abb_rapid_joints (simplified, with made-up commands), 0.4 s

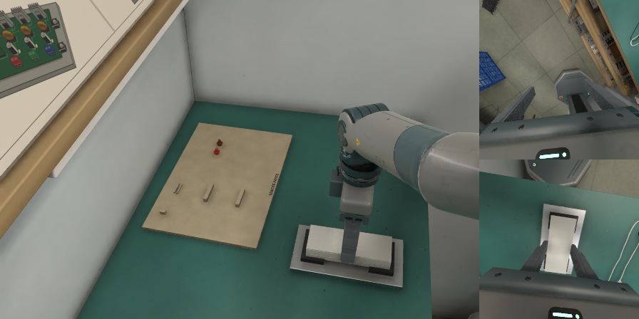R joints 96 -9 120 133 107 65 116, 346 -463 47, 0 -1 -100, 89 45 -1, 58. L joints 108 40 -82 132 113 -95 94, 414 157 324, 0 0 -100, 0 -100 0, 128. Torso joints 713. Base. Camera 921 -188 785, -55 -52 -65, -65 76 -5
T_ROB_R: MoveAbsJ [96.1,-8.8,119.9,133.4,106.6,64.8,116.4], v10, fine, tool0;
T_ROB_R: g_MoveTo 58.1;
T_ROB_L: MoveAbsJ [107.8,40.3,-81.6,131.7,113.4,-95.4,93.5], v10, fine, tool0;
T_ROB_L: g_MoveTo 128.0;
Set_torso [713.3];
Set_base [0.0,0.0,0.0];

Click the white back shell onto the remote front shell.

T_ROB_R: MoveAbsJ [95.6,-8.7,120.2,133.2,107.2,64.8,116.2], v10, fine, tool0;
T_ROB_R: g_MoveTo 46.8;
T_ROB_L: MoveAbsJ [107.8,40.3,-81.6,131.7,113.3,-95.3,93.6], v10, fine, tool0;
